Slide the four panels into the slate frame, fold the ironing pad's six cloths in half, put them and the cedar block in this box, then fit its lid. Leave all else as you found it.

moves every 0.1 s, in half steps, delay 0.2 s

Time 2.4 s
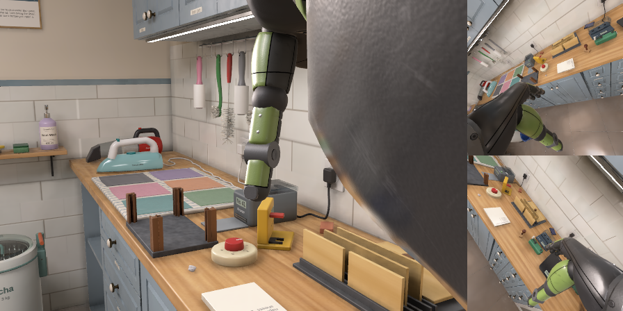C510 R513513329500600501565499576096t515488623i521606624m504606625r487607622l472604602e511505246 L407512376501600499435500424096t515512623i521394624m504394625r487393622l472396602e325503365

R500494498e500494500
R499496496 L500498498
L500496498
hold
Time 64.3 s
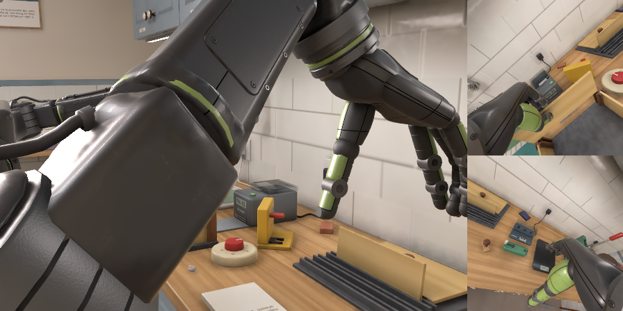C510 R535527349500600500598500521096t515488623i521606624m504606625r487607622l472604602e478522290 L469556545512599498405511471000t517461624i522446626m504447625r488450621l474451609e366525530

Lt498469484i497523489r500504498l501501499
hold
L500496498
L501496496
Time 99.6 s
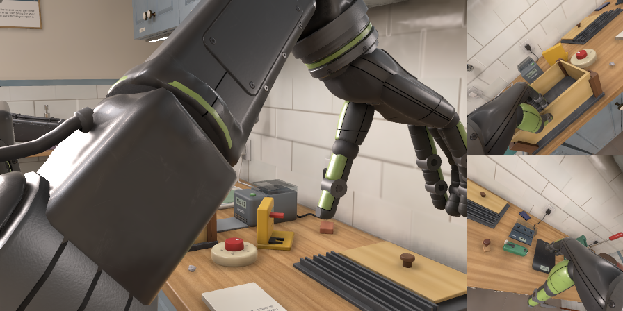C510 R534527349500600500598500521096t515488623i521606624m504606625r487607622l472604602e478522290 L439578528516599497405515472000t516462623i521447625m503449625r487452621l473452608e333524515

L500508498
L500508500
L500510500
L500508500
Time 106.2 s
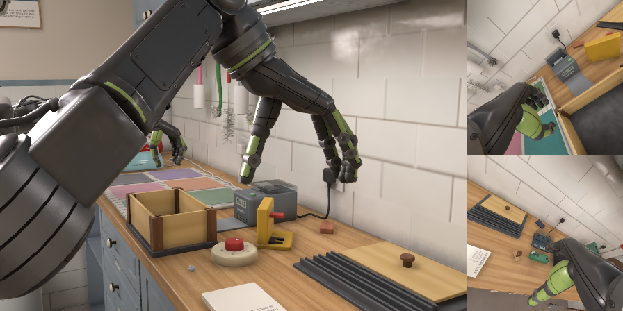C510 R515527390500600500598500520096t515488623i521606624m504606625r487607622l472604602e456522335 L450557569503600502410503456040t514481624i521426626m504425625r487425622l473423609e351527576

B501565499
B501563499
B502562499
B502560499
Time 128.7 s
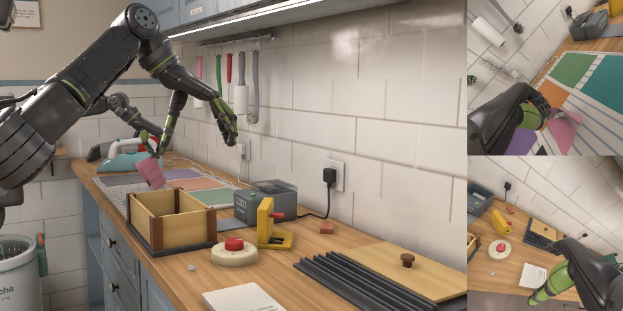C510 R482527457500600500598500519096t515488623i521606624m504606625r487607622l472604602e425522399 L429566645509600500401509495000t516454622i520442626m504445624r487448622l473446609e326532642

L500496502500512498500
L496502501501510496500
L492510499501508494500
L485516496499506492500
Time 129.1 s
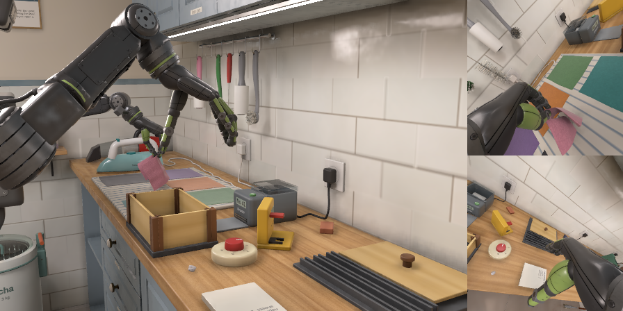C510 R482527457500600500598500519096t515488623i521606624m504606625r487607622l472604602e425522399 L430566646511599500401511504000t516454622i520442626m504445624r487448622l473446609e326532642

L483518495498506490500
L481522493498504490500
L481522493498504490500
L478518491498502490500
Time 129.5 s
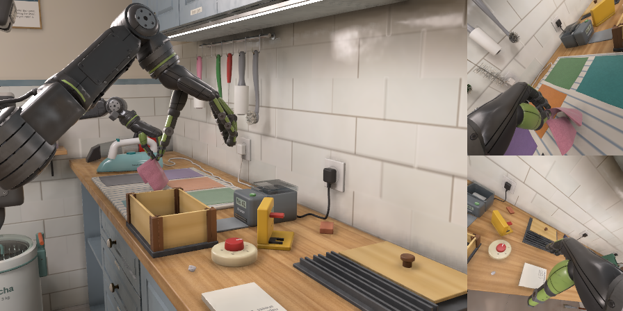C510 R482527457500600500598500519096t515488623i521606624m504606625r487607622l472604602e425522399 L427570645517599499402517507000t516454622i520442626m504445624r487448622l473446609e320533641

L474512488499502492500
L471510486499502492500
L471510486499500492500
L471510486499500492500
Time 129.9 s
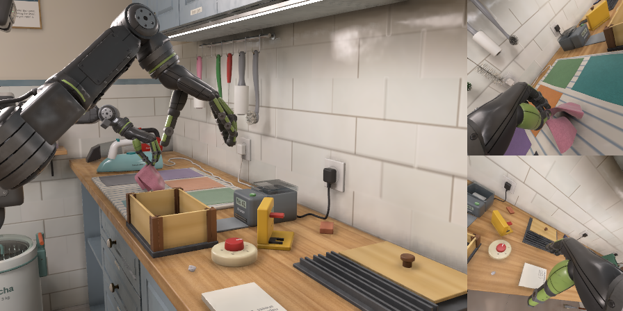C510 R482527457500600500598500519096t515488623i521606624m504606625r487607622l472604602e425522399 L423573643523597497403523509000t516454622i520441626m504445624r487448622l473446609e312532640

L471510486501500492500
L471510486499500492500
L469510485499500492500
L469508485498500490500
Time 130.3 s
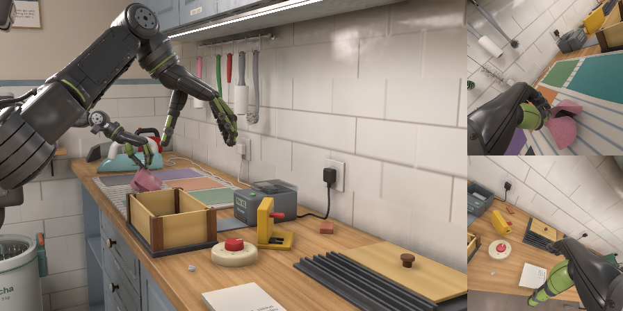C510 R482527457500600500598500519096t515488623i521606624m504606625r487607622l472604602e425522399 L417576640529596497405529509000t516454622i520441626m504445624r487448622l473446609e305529637

L471506486498500490500
L474506488499502492500
L478506489499502492500
L485504492499500494500
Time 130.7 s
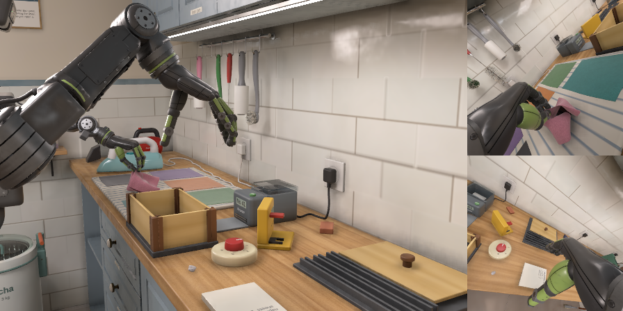C510 R482527457500600500598500519096t515488623i521606624m504606625r487607622l472604602e425522399 L411578637536593496407536508000t516454622i520441626m504445624r487448622l473446609e298526635

L489502494
L495500497500500498500
hold
hold
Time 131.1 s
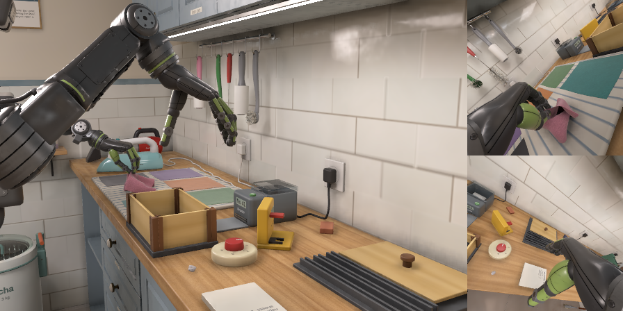C510 R482527457500600500598500519096t515488623i521606624m504606625r487607622l472604602e425522399 L408579636539592496408539508000t516454622i520441626m504445624r487448622l473446609e296524633

hold
hold
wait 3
R495500509500498500500t500501500i500499500m500499500r500499500 L500490500500500502500
R489500518500496498500i500499500m500499500r500497500l500498501 L502482500501500504500
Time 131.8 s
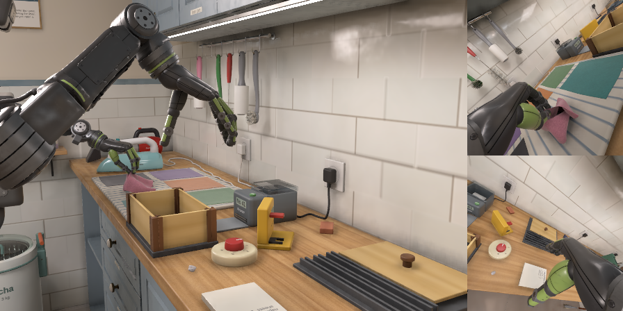C510 R482527457500600500598500519096t515488623i521606624m504606625r487607622l472604602e425522399 L408579636539592496408539508000t516454622i520441626m504445624r487448622l473446609e296524633

R483502531502492498500t500510503i500494502m500495500 L506472499501498506500
R479504544502490498500t500504501i500496501m500495500r500496500l500497501 L508464501502498510500
R475506557502486498500t500507501i500495501m500500501l500498501 L511454502502498512500
R470508566501484496500t500502500i500498500m500496500r500496500l500500501 L513446504502496514500
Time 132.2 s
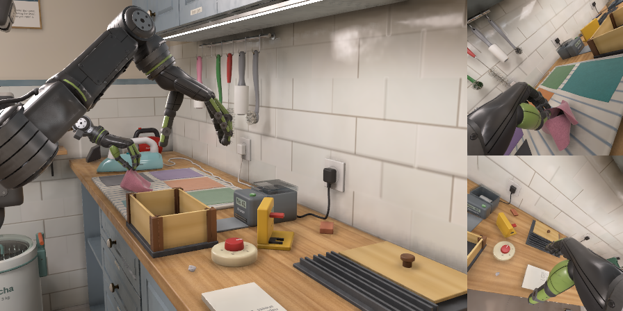C510 R478528465502600501597498526092t515494625i521599626m504602625r488602622l472601604e426522400 L410573636533594497406534508000t516454622i520441626m504445624r487448622l473446609e297524634

R468508568501484496500t500502500i500502499r500496500l500497502 L513442504502496514500
R468506568503484495500i500504498r500495500l500495502 L512442502502496514500
R468506568504484497500m500496500r500496500 L516444497502496512500
R468508566502484498500t500505499i500499498m500495500r500495500l500496502 L517448493502496512500
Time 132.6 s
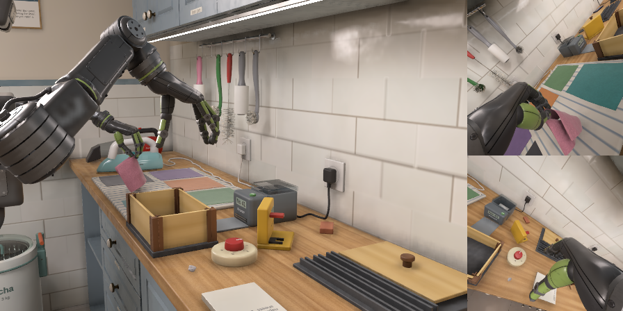C510 R472530481505600502593494537084t515497626i521595627m504598625r488597622l472596607e431521404 L413561637524597499403524505000t516454622i520441626m504445624r487448622l473446609e302527636

R468508566501482496500t500501499i500497498m500495500 L522452484500498510500
R466506568503482495500t500502500i500509498m500495500r500495500l500498501e530488534 L525454476499500508500e553506518
R468506566503484495500t500504500m500495500e530488536 L526456474501500508500e555498516
R468506566503484495500t500504500m500495500r500495500l500496501e530488538 L528458471501500508500
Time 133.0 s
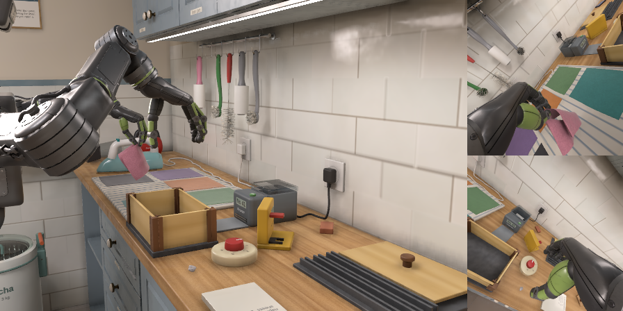C510 R466532494507600504587492548080t515499625i521596626m504592625r488592622l472593608e438519411 L417552634517599499402517504000t516454622i520441626m504445624r487448622l473446609e312529640

R470508568505482495500m500496500 L528458469501500506500
R470508568507480493500t500503500m500495500r500495500l500496500 L528458469501500506500
R472508565509480493500t500503500r500497500l500498500 L528458469501500508500
R472508565509480493500t500503500m500496500r500496500l500497500 L528458469501500508500
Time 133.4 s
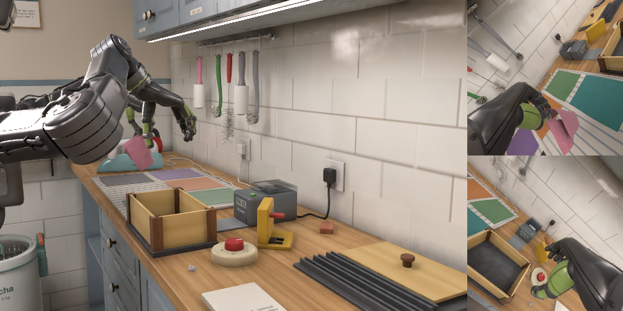C510 R460534509511599508580486559075t515504625i521602625m504586625r488587622l472588609e445517419 L423543628512599500401512504000t516454622i520441626m504445624r487448622l473446609e325528642

R472508567507480493500t500503500m500497500 L528458469501500506500
R472506567507480493500t500508500m500496500r500495500l500496500 L528458469501500506500
R472506567509480493500t500509500i500496501r500505500l500505500 L528458471501500506500
R472508565509480493500t500502500i500498500m500496500r500496500l500499500 L528460471501500506500
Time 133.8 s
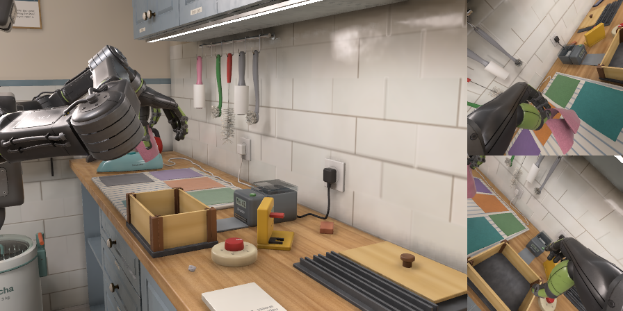C510 R454536525514598515569479569068t515509625i521602625m504582625r488582622l472584609e451518430 L429535621506600500400506504000t516454622i520441626m504445624r487448622l473446609e339525642

R475508559507482493500t500503500i500492500l500496500 L524464472501500506500
R479504548505484495500t500503500m500497500r500495500l500496500 L519468477501500506500
R485502533506488497500t500503500i501495498m500499500r500498500l500497500 L514476484501500504500
R489502522504494497500t500502500i501494499l500497500 L508484487
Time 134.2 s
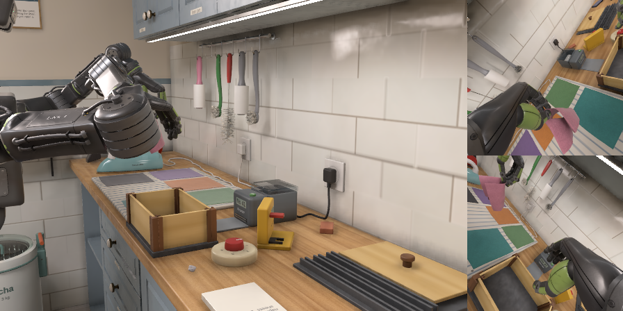C510 R449537539517596523557472577054t515515625i521592626m504577625r488579622l472582610e455519440 L435526616501600501400501504000t516454622i520441626m504445624r487448622l473446609e350521640

R491500509i500490500 L503490491500500500500
R496498501i500488500
R498498498t500504499i500499500m500499500
Rt501516497i500496499m500496499
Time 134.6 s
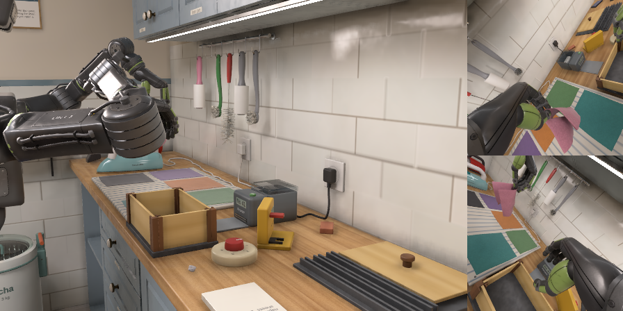C510 R448538541517596524555471578048t515516625i521582626m504577625r488578622l472579610e456520442 L436525615500600501400500504000t516454622i520441626m504445624r487448622l473446609e353519639

Rt500499500i500496500m499500500
Rm500501500
R499498496
R501498496 L497500496
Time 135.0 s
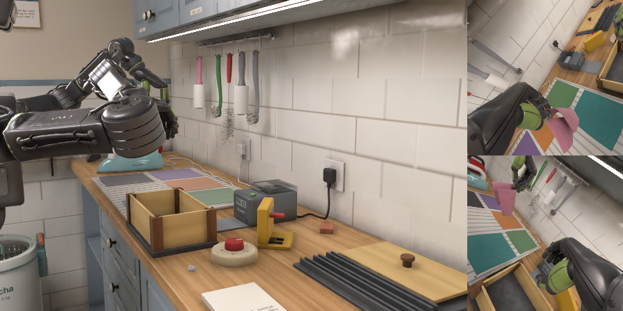C510 R448538541517596524555471578042t515520624i521577626m504576625r488578622l472579610e456520442 L436525615500600501400500504000t516454622i520441626m504445624r487448622l473446609e353519639

hold
hold
hold
hold
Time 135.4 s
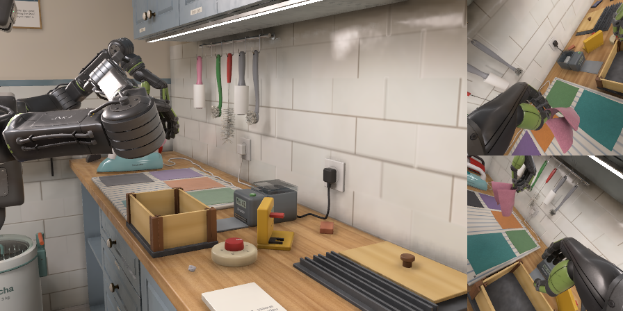C510 R449538541517596524555471578045t515517624i521577626m504576625r488578622l472579610e456520442 L436525614500600501400500504000t516454622i520441626m504445624r487448622l473446609e353519639

B502500505
B508501518
L500498500 B515503536
B521504551
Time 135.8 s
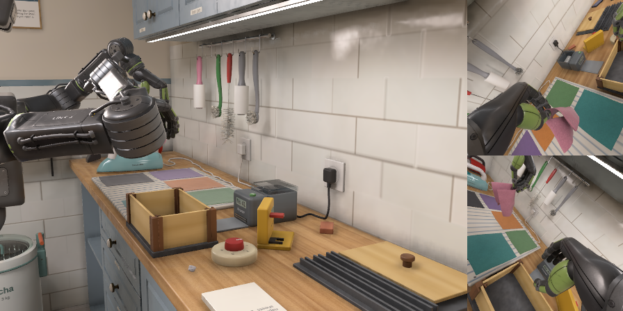C510 R448537543517596525554470579045t515517624i521577626m504576625r488578622l472579610e459520445 L434525617500600501400500502000t516454622i520441626m504445624r487448622l473446609e351519640

R501502506500498500500 B525505559
B526505561
B523504555
L493494495500500500500 B517503542
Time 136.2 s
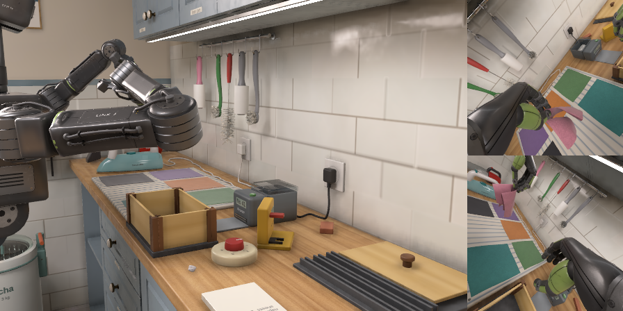C510 R450538567512596527539471587045t515517624i521577626m504576625r488578622l472579610e476520471 L424526637500600500401500485000t516454622i520442626m504445624r487448622l473446609e337519645

B510502525
hold
hold
L501498494
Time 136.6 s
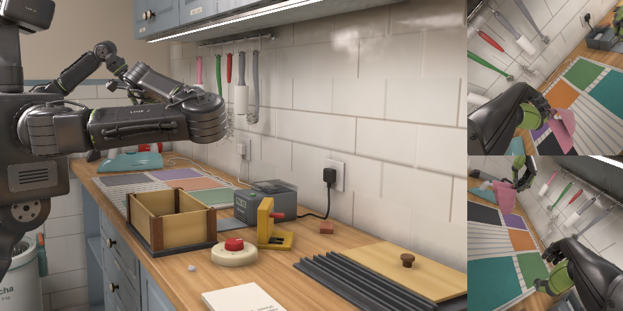C510 R448538579510596528531471590045t515517624i521577626m504576625r488578622l472579610e483520485 L416525647500600500403500477000t516454622i520442626m504445624r487448622l473446609e329519647

hold
hold
hold
hold
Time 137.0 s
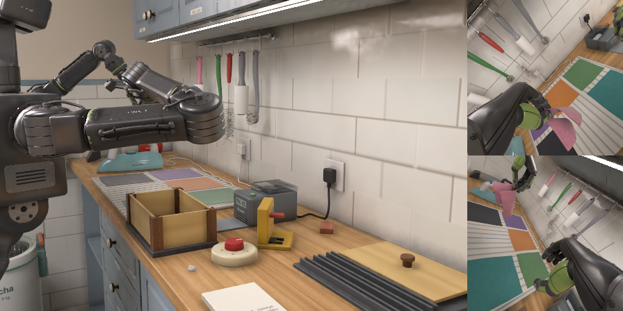C510 R448538578510595528531470590045t515517624i521577626m504576625r488578622l472579610e483520485 L416525646500600500403500477000t516454622i520442626m504445624r487448622l473446609e330519647

hold
hold
hold
hold
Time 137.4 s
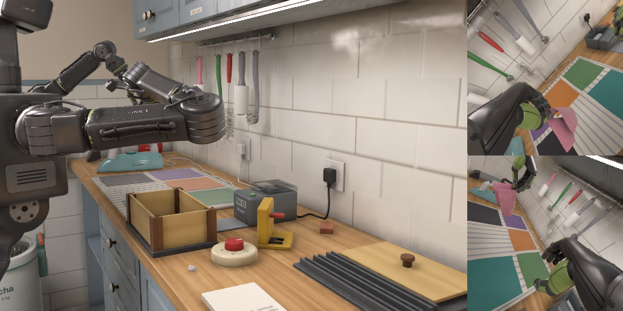C510 R448538578510595528531470590045t515517624i521577626m504576625r488578622l472579610e483520485 L416525646500600500403500477000t516454622i520442626m504445624r487448622l473446609e330519647

hold
hold
hold
hold
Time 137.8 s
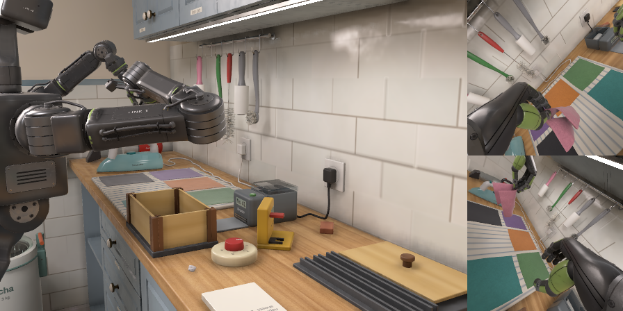C510 R448538578510596528531470590045t515517624i521577626m504576625r488578622l472579610e483520485 L416525646500600500403500477000t516454622i520442626m504445624r487448622l473446609e330519647

hold
hold
hold
hold
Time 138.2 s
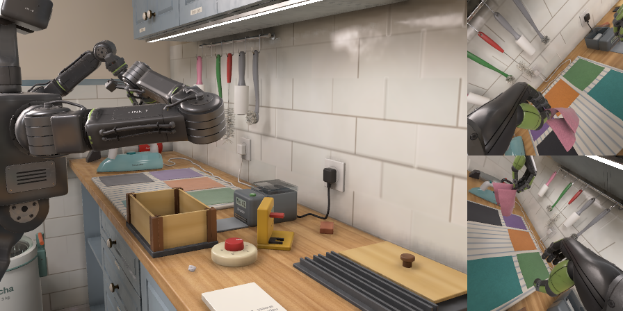C510 R448538578510596528531470590045t515517624i521577626m504576625r488578622l472579610e483520485 L416525646500600500403500477000t516454622i520442626m504445624r487448622l473446609e330519647

hold
hold
hold
hold
hold
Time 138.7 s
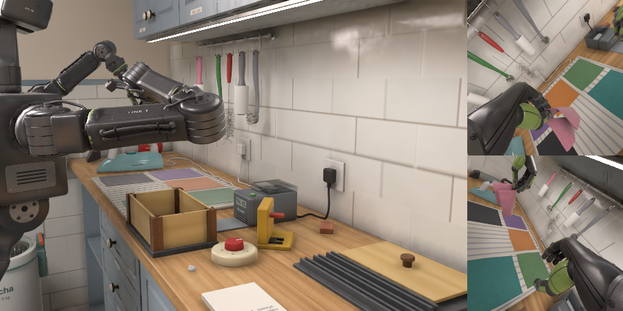C510 R448538578510596528531470590045t515517624i521577626m504576625r488578622l472579610e483520485 L416525646500600500403500477000t516454622i520442626m504445624r487448622l473446609e330519647

hold
hold
hold
hold
hold
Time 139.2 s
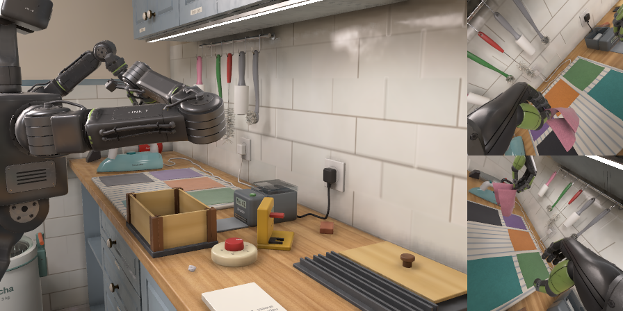C510 R448538578510596528531470590045t515517624i521577626m504576625r488578622l472579610e483520485 L416525646500600500403500477000t516454622i520442626m504445624r487448622l473446609e330519647

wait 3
R498500500502502502500 L499498496500498500500
R496502501505504505500r500499500 L499498496500496500500
R492502503507506507500 L499498496500494500500
R491504506509510509500 L497498496500492500500
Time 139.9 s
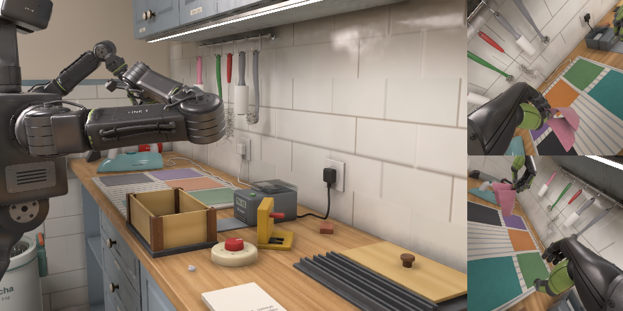C510 R448538579509595529533470590045t515517624i521577626m504576625r488578622l472579610e483521485 L416525646500600500403500476000t516454622i520442626m504445624r487448622l473446609e330519647

R489506510512512512500 L497498496500490500500
R488508512515514516500t500501500 L499496496500488500500
R486508512515514516500 L499496494502488500500
R485508510515514516500i500498500r500499500l500499500 L499498494502488500500
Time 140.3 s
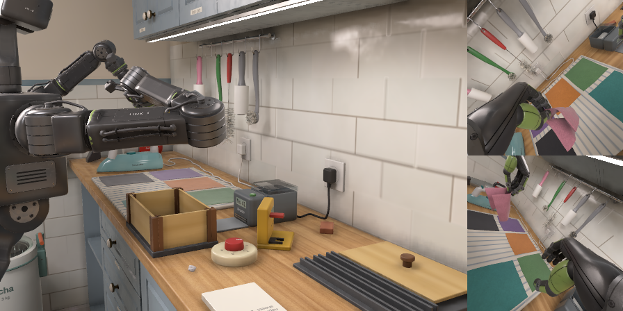C510 R446539581504593536542466584045t515517624i521577626m504576625r488577622l472579610e483524487 L416525645500600500405500469000t516454622i520442626m504445624r487448622l473446609e330519647

R488508512517514516500i500499500m500499500 L499498494500486500500
R488508512517514516500t500501500i500499500m499500500 L499496494500486500500
R485510510515514516500m500499500 L499496494500488500500
R485510510515516516500 L499498494500488500500
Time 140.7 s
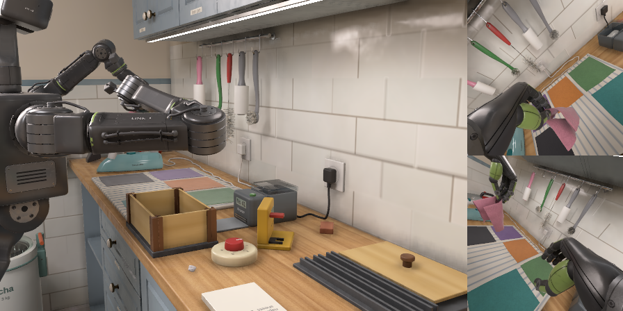C510 R443541585497588547555463575043t515518625i521575626m504576625r488576622l472578609e483529490 L416525645500600500408500460000t516454622i520442626m504445624r487448622l473446609e331518647

R486508512515516516500 L499498494500488500500
R486508512515514516500r500499500l500499500 L497498494500488500500
R486510512515514516500 L497498494500488500500
R485510510515514516500 L499496494500488500500
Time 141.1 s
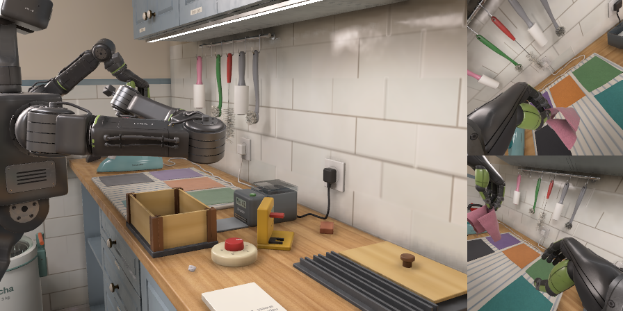C510 R440543588492582557567463564042t515518625i521575626m504575625r488576622l472578609e482535495 L416525644500600500412500452000t516454622i520442626m504445624r487448622l473446609e331517647

R485510510514514514500 L499496494500486500500
R486510512516514514500t500501500i500499500 L499498496502486500500
R486508512517516516500m500499500 L499498496502488500500
R486508512515516516500 L499498494500488500500
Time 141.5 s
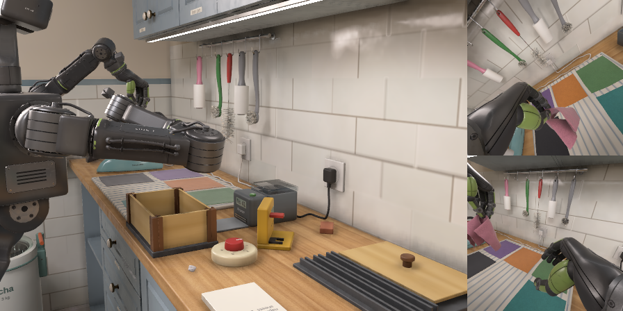C510 R437546592489574567578465552042t515518625i521575626m504575625r488575622l472578609e480542501 L416525643500600500418500443000t516454622i520442626m504445624r487448622l473446609e333517646

R484508517515514516500e497486529 L499496494500488500500
R483508521515514516500e507420531 L499496494500488500500
R486504529515514516500e499386543 L499498494500486500500
R487504532515514516500e486396551 L499498494500486500500
